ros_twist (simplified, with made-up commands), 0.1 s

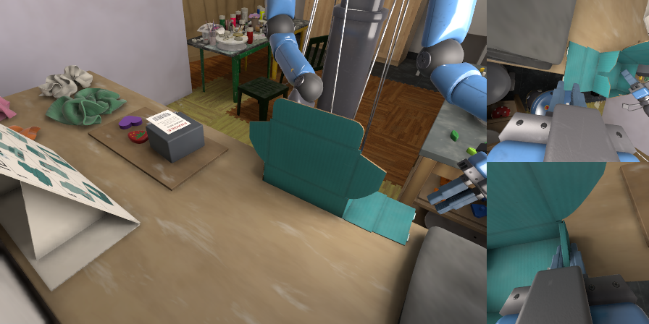R 500 8 808, 69 -3 -72, -4 -100 1, 13. L 447 382 837, 32 -55 -77, -5 -82 57, 16. Base. Camera 1021 245 1286, -65 -41 -64, -55 84 1

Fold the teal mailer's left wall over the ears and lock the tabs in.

right_twist: {linear: {x: 0.000, y: 0.000, z: 0.000}, angular: {x: 0.00, y: 0.00, z: 0.00}}
right_gripper: {position: 0.004}
left_twist: {linear: {x: -0.005, y: 0.059, z: -0.156}, angular: {x: -0.49, y: 0.11, z: 0.03}}
left_gripper: {position: 0.016}
cmd_vel: {linear: {x: 0.000, y: 0.000}, angular: {z: 0.00}}
